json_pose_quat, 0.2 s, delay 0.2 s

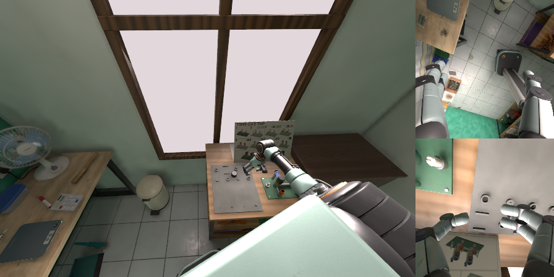R 411 -484 91, 0 8 -100, 15 99 8, 48, tips 0 -33 129, 12 32 131, -12 32 131. L 389 452 521, 1 -1 -100, 0 -100 1, 126, tips 0 75 145, 12 -74 147, -12 -74 147. Base. Head -26 46. Camera 125 -35 862, 63 -30 -72, -43 -90 0
{"right": {"position": [0.411, -0.484, 0.091], "rotation": [0.002, -0.076, -0.996, -0.038], "gripper": 0.048, "thumb": [0.000, -0.033, 0.129], "index": [0.012, 0.032, 0.131], "middle": [-0.012, 0.032, 0.131]}, "left": {"position": [0.389, 0.452, 0.521], "rotation": [0.003, 1.000, 0.000, 0.007], "gripper": 0.126, "thumb": [0.000, 0.075, 0.145], "index": [0.012, -0.074, 0.147], "middle": [-0.012, -0.074, 0.147]}, "base": [0.000, 0.000, 0.000], "head": [-0.449, 0.801]}

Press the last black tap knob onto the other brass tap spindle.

{"right": {"position": [0.467, -0.415, 0.051], "rotation": [-0.001, -0.014, -0.999, -0.036], "middle": [-0.012, 0.031, 0.131]}, "left": {"rotation": [0.004, 1.000, 0.000, 0.007]}}
